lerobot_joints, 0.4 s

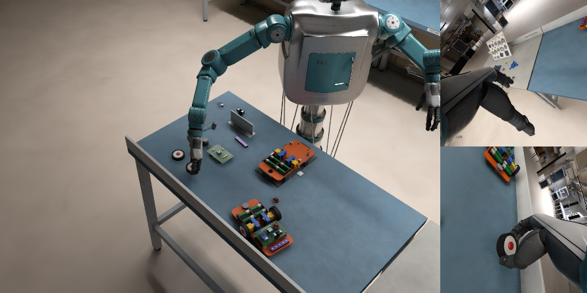R joints 3 62 -8 73 61 -38 -20, 420 -612 55, -2 -26 -97, 100 8 -4, 51, tips 16 14 125, 24 81 125, 6 80 125. L joints 47 45 -21 122 46 -105 38, 467 279 327, 0 0 -100, -100 0 0, 96, tips 15 12 123, 21 -106 124, 4 -106 125. Torso joints 430. Base. Camera 1694 -547 1389, -72 3 -69, 4 100 0
{"right_j1.pos": 2.5, "right_j2.pos": 61.8, "right_j3.pos": -7.5, "right_j4.pos": 72.9, "right_j5.pos": 61.4, "right_j6.pos": -37.9, "right_j7.pos": -20.1, "right_grip.pos": 53, "right_thumb_x.pos": 15.7, "right_thumb_y.pos": 13.8, "right_thumb_z.pos": 124.5, "right_index_x.pos": 23.7, "right_index_y.pos": 80.5, "right_index_z.pos": 125.4, "right_middle_x.pos": 6.2, "right_middle_y.pos": 79.8, "right_middle_z.pos": 125.1, "left_j1.pos": 47.2, "left_j2.pos": 44.6, "left_j3.pos": -20.9, "left_j4.pos": 122.0, "left_j5.pos": 46.3, "left_j6.pos": -105.3, "left_j7.pos": 37.6, "left_grip.pos": 100, "left_thumb_x.pos": 15.2, "left_thumb_y.pos": 12.0, "left_thumb_z.pos": 123.1, "left_index_x.pos": 21.2, "left_index_y.pos": -105.7, "left_index_z.pos": 124.2, "left_middle_x.pos": 4.1, "left_middle_y.pos": -106.2, "left_middle_z.pos": 125.3, "t1.pos": 429.9, "forward.pos": 0.0, "left.pos": 0.0, "turn_left.pos": 0.0}

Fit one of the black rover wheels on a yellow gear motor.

{"right_j1.pos": -7.4, "right_j2.pos": 61.6, "right_j3.pos": -1.5, "right_j4.pos": 91.1, "right_j5.pos": 53.1, "right_j6.pos": -49.5, "right_j7.pos": 11.1, "right_grip.pos": 38, "right_thumb_x.pos": 19.5, "right_thumb_y.pos": 57.3, "right_thumb_z.pos": 110.5, "right_index_x.pos": 21.6, "right_index_y.pos": 56.8, "right_index_z.pos": 120.6, "right_middle_x.pos": 5.4, "right_middle_y.pos": 56.3, "right_middle_z.pos": 118.1, "left_j1.pos": 47.2, "left_j2.pos": 44.6, "left_j3.pos": -21.0, "left_j4.pos": 122.0, "left_j5.pos": 46.2, "left_j6.pos": -105.3, "left_j7.pos": 37.6, "left_grip.pos": 100, "left_thumb_x.pos": 15.2, "left_thumb_y.pos": 12.0, "left_thumb_z.pos": 123.1, "left_index_x.pos": 21.2, "left_index_y.pos": -105.7, "left_index_z.pos": 124.2, "left_middle_x.pos": 4.1, "left_middle_y.pos": -106.2, "left_middle_z.pos": 125.3, "t1.pos": 429.8, "forward.pos": 0.1, "left.pos": 0.1, "turn_left.pos": 0.0}
